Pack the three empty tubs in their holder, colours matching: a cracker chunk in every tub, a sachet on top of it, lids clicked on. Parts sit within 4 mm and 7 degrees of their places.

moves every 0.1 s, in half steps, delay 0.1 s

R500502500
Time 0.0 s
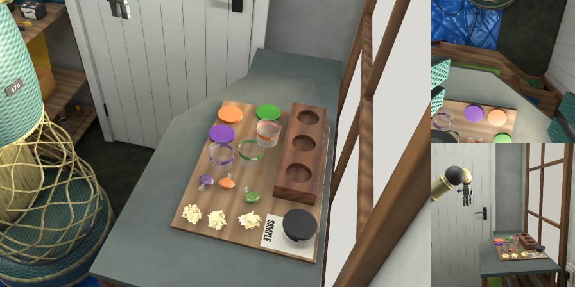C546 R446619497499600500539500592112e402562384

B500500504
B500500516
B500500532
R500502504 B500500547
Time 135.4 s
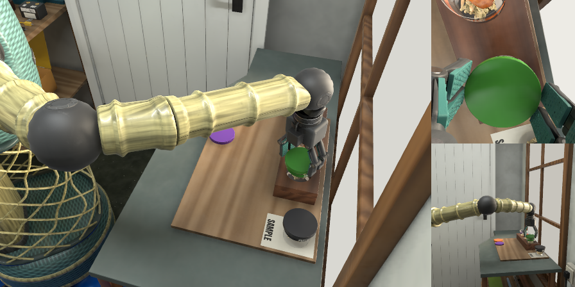C546 R556677413508599507567500426078e442606359

R503502503497500501500
R501504503496500505500
R501506503493500506500
R501508503493500508500
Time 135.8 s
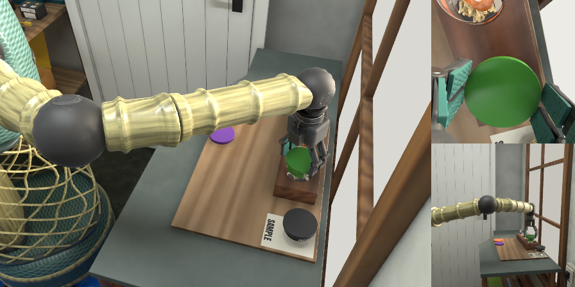C546 R557678413506600506567500426078e444605361

R500508500493500508500
R498508499493500506500
hold
R500506500499500502500
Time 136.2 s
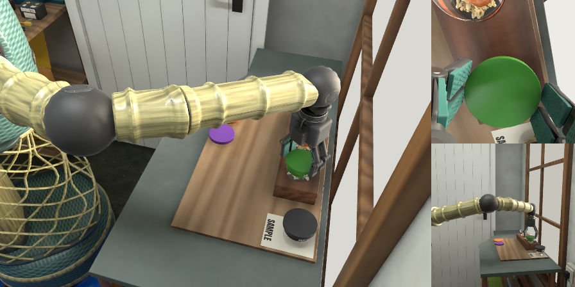C546 R557679413501600500567500426078e447603365

hold
hold
R498504499500500500511
hold
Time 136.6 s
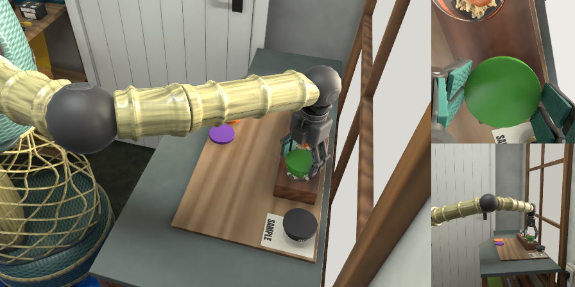C546 R557679413500600500567500426078e448603365

R500504500
hold
R499498502
R498488499
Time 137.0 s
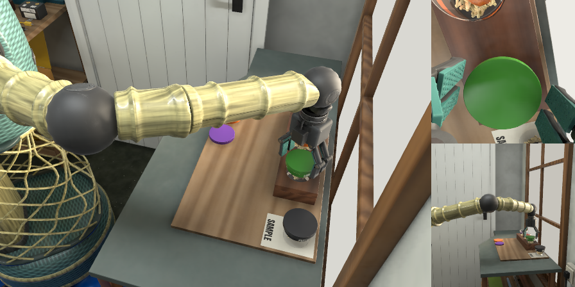C546 R557680413500600500567500426089e448603365

R498476499
R500474500
R500480500
R500492500
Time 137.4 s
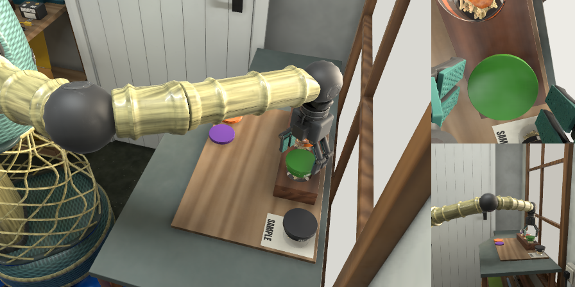C546 R557675413500600500567500426089e447602365

R498498499
hold
hold
R500502500500500500460
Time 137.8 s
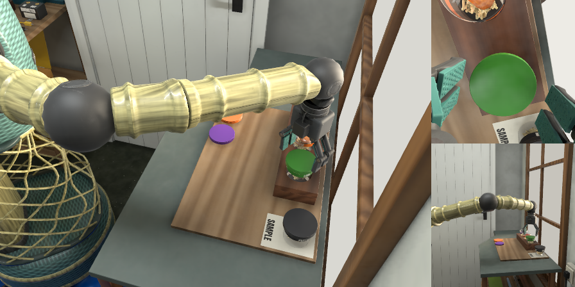C546 R557674413500600500567500426089e447602365

R500502500500500500460
R500500500500500500460
R500500500500500500460
R499500502500500500472
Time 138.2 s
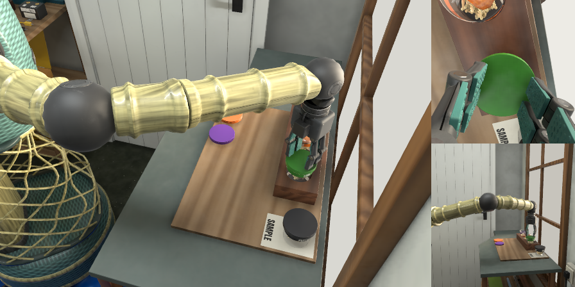C546 R557674413500600500567500426040e447602365

R497502501
R498504499
R499508497
R500516500
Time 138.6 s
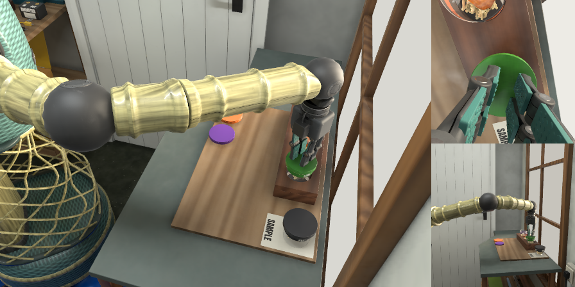C546 R557674413500600500567500426020e447602365

R499524502
R500528500
R500536500
R500548500
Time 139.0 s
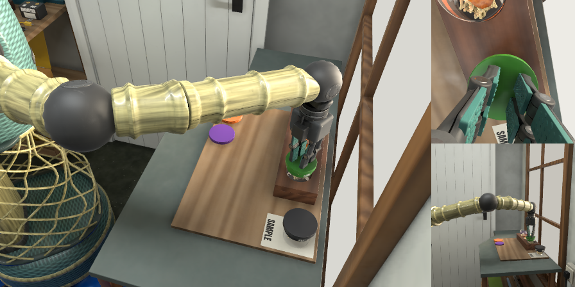C546 R557676413500600500567500426020e447602366

R501556498
R499562497
hold
R507512498500500500500
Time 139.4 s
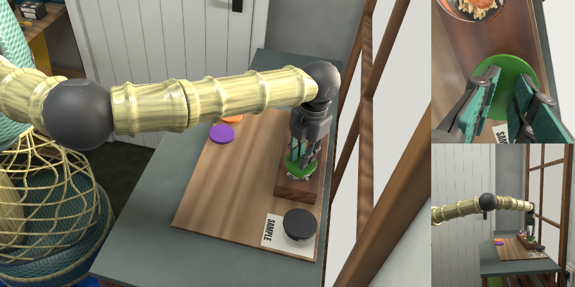C546 R556677414501600499567499426022e448603366

hold
R504514500502500501500
hold
hold
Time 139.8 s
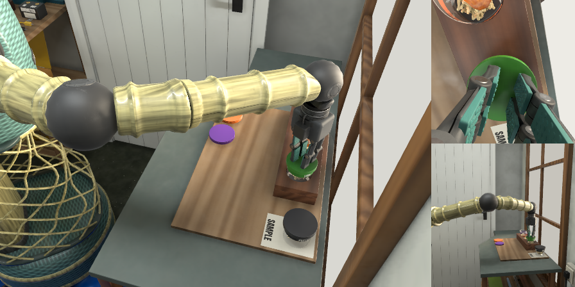C546 R557676414501600499567499426020e448602366

R499512497
R500510500
R500508500
R501508498
R499504497
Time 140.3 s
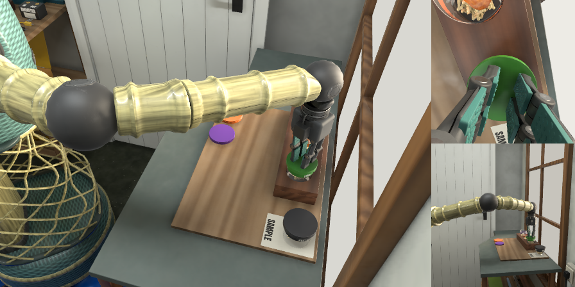C546 R557676414500600499567499426020e448602366

R500504500
R499502502
R496490500
R494476500502500501500
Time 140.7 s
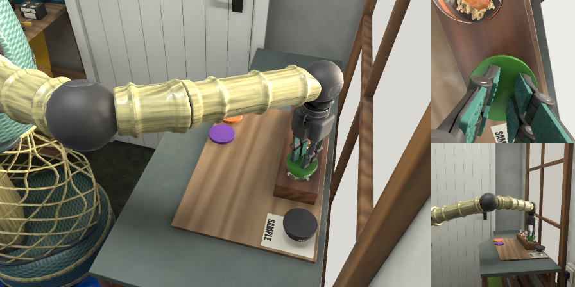C546 R557676413500600499567499426020e448602366

R494478500
hold
hold
hold
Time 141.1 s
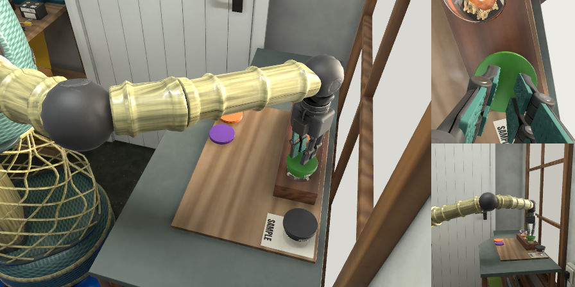C546 R556673413500600500567500426020e447601365

R491488507500500500540
R480478518500500500540
R458486538500500500540
R439502554500500500540
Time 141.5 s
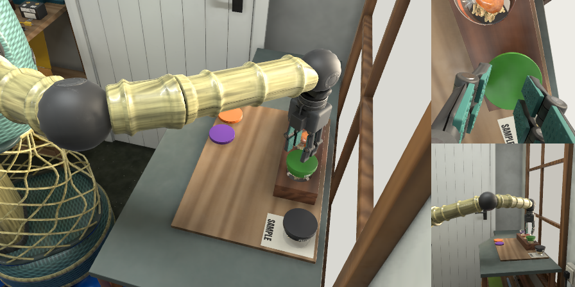C546 R554670416500600500567500426050e446600365

R432512564500500500534
R428518567
R426524567
R426528567
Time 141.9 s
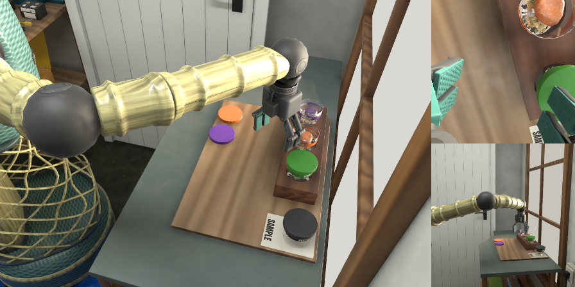C546 R539672430501600500567499426093e442600360

R429530566
R428532567
R429534566
R430536564
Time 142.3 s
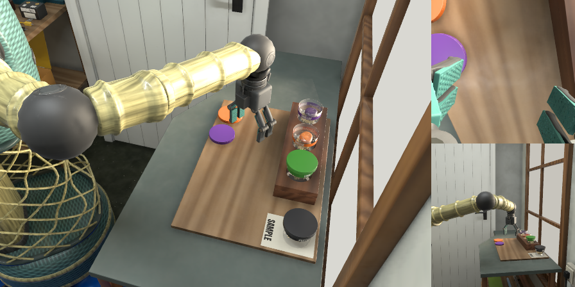C546 R523679444501600500567499426093e440600359

R432540564
R436540559
R449536545
R467530531
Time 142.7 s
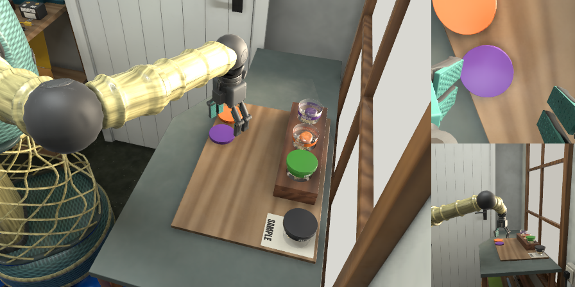C546 R509687457501600499567499426093e442598361

R484518513
hold
R498502499
hold
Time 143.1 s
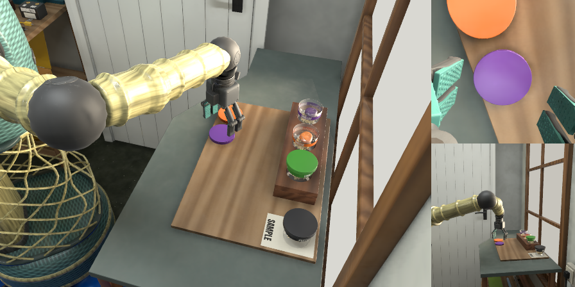C546 R506689460500600500567500426093e443598363

R500506500
R502522501
R500538500
R500546500
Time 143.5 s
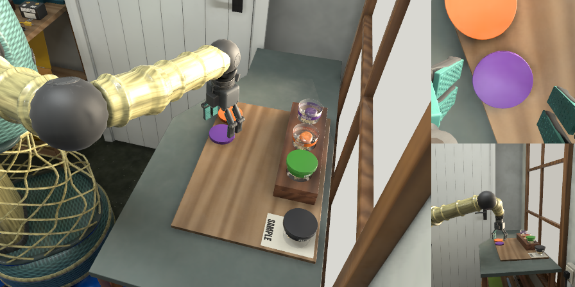C546 R506692460500600500567500426093e444599363

R499542502
R500532500
R500520500
R500510500
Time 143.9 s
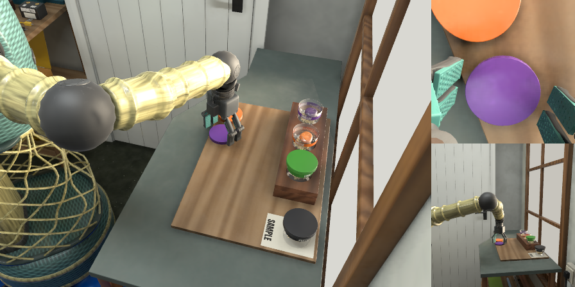C546 R506700460500600500567500426093e446601365

hold
hold
R498502499500500500479
Re498508493
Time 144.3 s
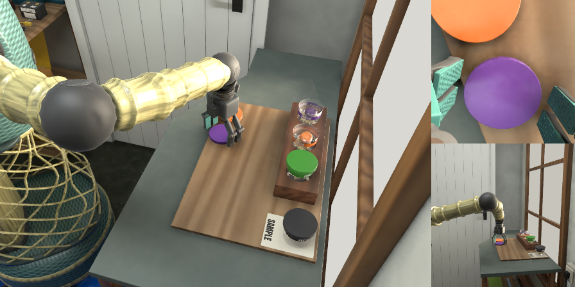C546 R506701460500600500567500426093e446601365

hold
hold
hold
hold
R502482501
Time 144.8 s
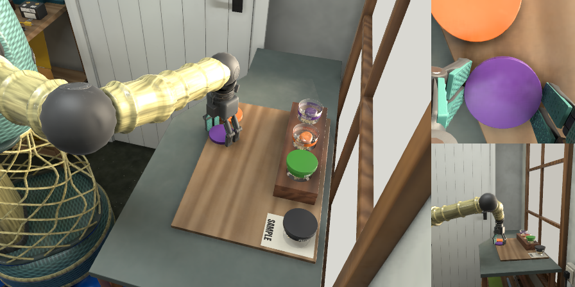C546 R506701460500600500567500426079e446602364

R506462500
R529448502503500499500
R554446505
R574448506501500498500
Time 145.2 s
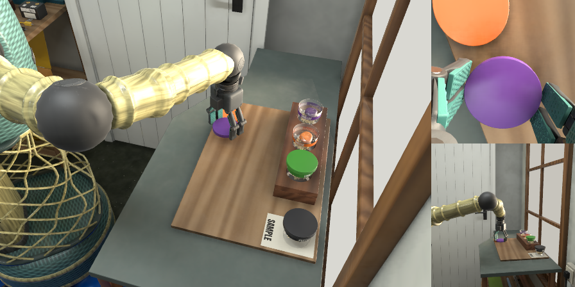C546 R511692460501600501567500426079e445600364

R583454507501500496500
R587458506504500495500
R590462505504500495500
R592466504502500494500
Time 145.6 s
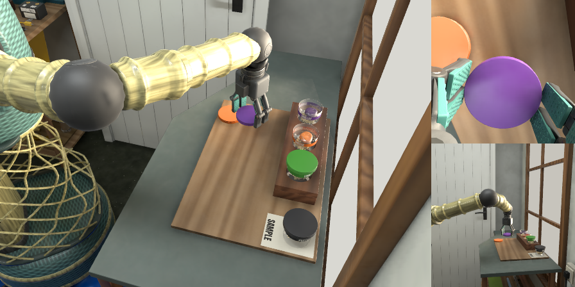C546 R529682462502600503567501426079e449596371

R593468507502500494500
R593470509504500495500
R593472507505500493500
R594476505
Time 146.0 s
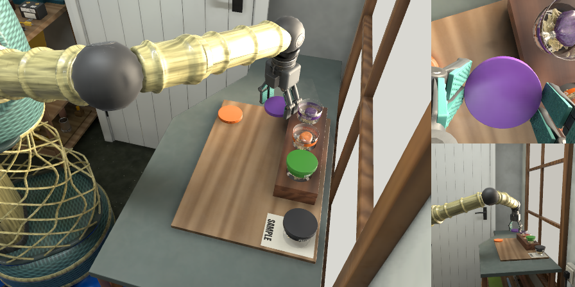C546 R549675463504600506567501426079e456594382

R590482505502500494500
R573492505
R548502503
R523504500
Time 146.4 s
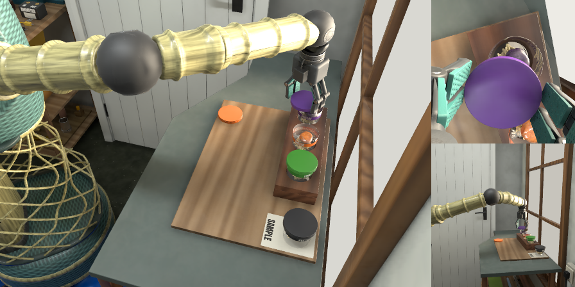C546 R567671465507600507567501426079e463596394

hold
R500502500501500498500
hold
R500504500
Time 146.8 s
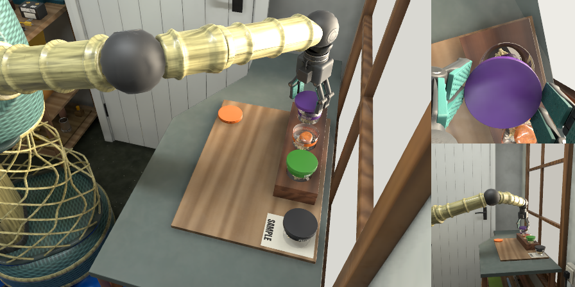C546 R569672465508599507568500426079e464596396

R507514505
R513524511
R514528514
R509524510
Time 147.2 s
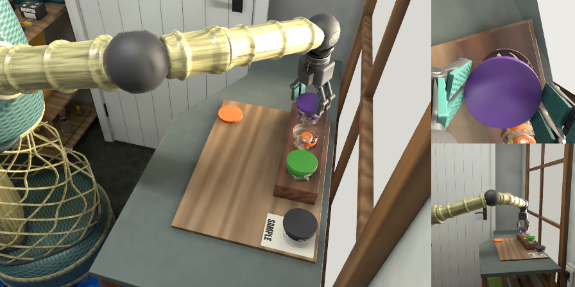C546 R571675466507599507568500426079e465598398

R503514503
R500508500
R502506501
R503504503
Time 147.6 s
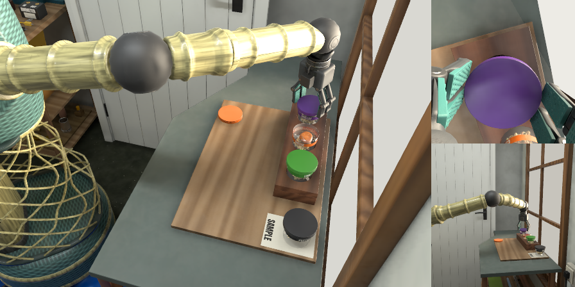C546 R572678467508599507568500426079e467599400

R503502503497500501500
R501502503497500503500
R501506503493500506500
R502510501493500508500
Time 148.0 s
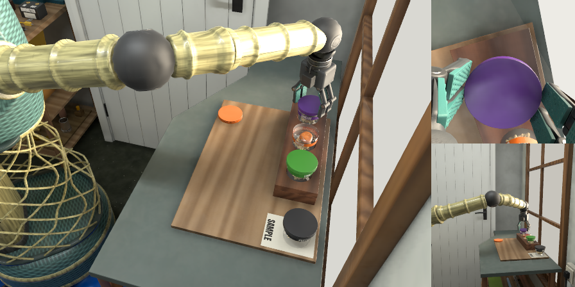C546 R572678468506600506568500426079e468600402

R500510500493500508500
R498508499493500506500
hold
hold
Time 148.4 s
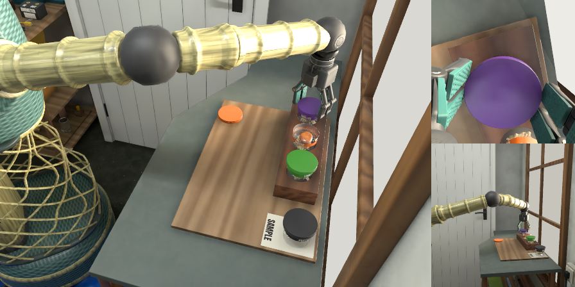C546 R573680468501600500568500426079e470601408

hold
R501502498500502500510
hold
R498502499500500500500
R498502499
